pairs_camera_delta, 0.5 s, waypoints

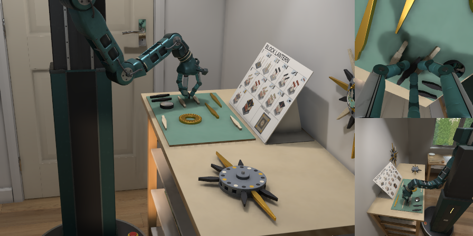R 43 -104 2051, -2 91 40, -96 10 -27, 20, tips 0 -19 153, 15 9 152, -16 9 152. Base. Camera 742, 2 -92 -39

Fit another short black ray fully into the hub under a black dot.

position x=-1 y=+42 z=-136 rotation rx=-1.3 ry=+13.5 rz=+7.7 grip=-15 thumb thumb_x=+0 thumb_y=+3 thumb_z=-1 index index_x=+0 index_y=-1 index_z=+0 middle middle_x=+2 middle_y=-3 middle_z=-1 | base forward=+0 left=+0 turn_left=+0.0
